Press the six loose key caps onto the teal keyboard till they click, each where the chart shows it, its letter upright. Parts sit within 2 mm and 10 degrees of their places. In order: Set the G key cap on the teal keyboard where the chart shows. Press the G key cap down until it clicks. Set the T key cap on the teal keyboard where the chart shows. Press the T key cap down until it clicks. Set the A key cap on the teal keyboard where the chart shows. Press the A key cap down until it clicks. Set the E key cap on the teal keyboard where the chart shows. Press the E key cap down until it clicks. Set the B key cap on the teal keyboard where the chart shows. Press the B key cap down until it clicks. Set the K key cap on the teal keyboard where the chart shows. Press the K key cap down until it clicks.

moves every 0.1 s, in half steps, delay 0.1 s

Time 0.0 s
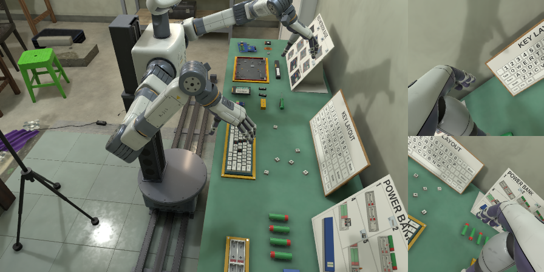C544 R515647404500600500599500488096t515488623i521606624m504606625r487607622l472604602e434656403 L589641513500600500401500512096t515512623i521394624m504394625r487393622l472396602e540626589

hold
B500500497
B500500488
B500500476
B500500464
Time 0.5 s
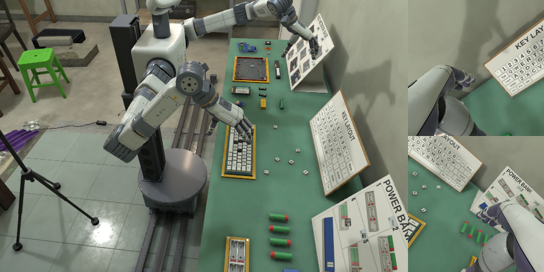C544 R512647402500600500599500486096t515488623i521606624m504606625r487607622l472604602e432656403 L588641510500600500401500514096t515512623i521394624m504394625r487393622l472396602e540626587

B500500454
B500500444
B500500436
B500500429
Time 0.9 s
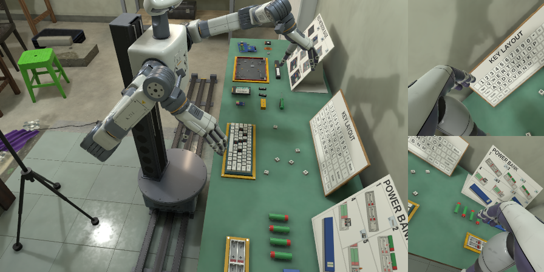C544 R491647393500600500596500472096t515488623i521606624m504606625r487607622l472604602e414656405 L582641488500600500404500528096t515512623i521394624m504394625r487393622l472396602e545626574

B500500424
B500500420
B500500419
B500500421
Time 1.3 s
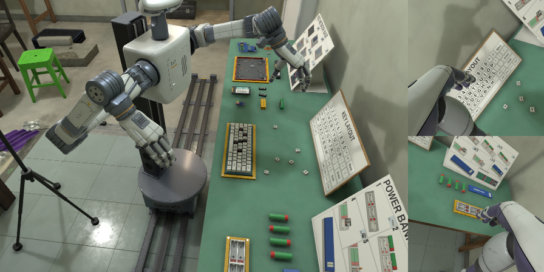C544 R455647384500600500587500451096t515488623i521606624m504606625r487607622l472604602e384656413 L565641457500600500413500549096t515512623i521394624m504394625r487393622l472396602e549626549

B500500424
B500500428
B500500434
B500500442
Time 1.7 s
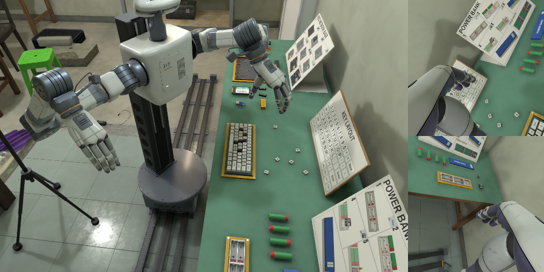C544 R420647384500600500574500433096t515488623i521606624m504606625r487607622l472604602e355656428 L543641431500600500426500567096t515512623i521394624m504394625r487393622l472396602e546625524

B500500451
B500500462
B500500473
B500500485
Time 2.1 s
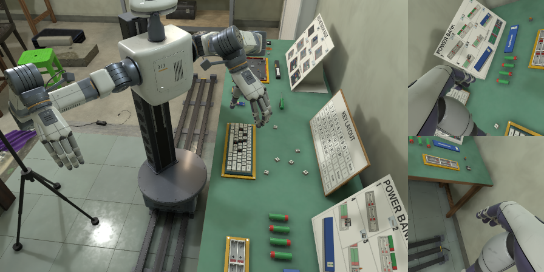C544 R398647388500600500565500424096t515488623i521606624m504606625r487607622l472604602e339656442 L526641417500600500436500576096t515512623i521394624m504394625r487393622l472396602e542625507

hold
hold
hold
hold
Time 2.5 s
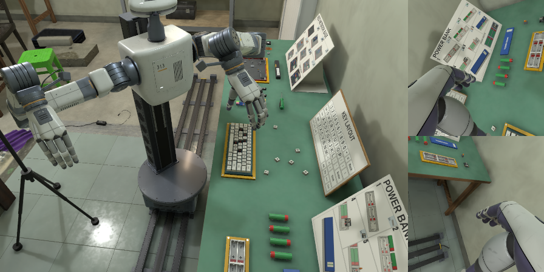C544 R395647388500600500563500423096t515488623i521606624m504606625r487607622l472604602e336656444 L524641416500600500437500577096t515512623i521394624m504394625r487393622l472396602e541626505

hold
hold
Li499500500m500505500r500501500
Li497500500m500529496r500518501l500505503
Li496500500m501554477r501548490l503533506
